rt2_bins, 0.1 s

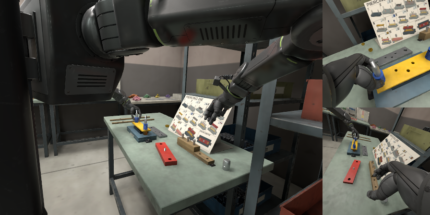R 423 -258 230, -21 31 -93, 82 57 0, 40, tips 12 13 105, 20 65 106, 5 66 106, -8 34 55, -17 33 50. L 589 344 92, -14 -37 -92, -94 33 1, 23, tips 14 -21 105, 20 -57 106, 5 -56 105, -9 -36 47, -18 -35 43. Base. Camera -130 -477 372, 76 63 -18, 64 -77 4

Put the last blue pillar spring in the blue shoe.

0 128 128 128 128 128 128 128 128 128 128 128 128 128 128 128 128 128 128 128 128 128 128 128 128 128 128 128 128 172 128 129 128 128 127 128 128 127 128 128 128 128 128 128 128 128 128 128
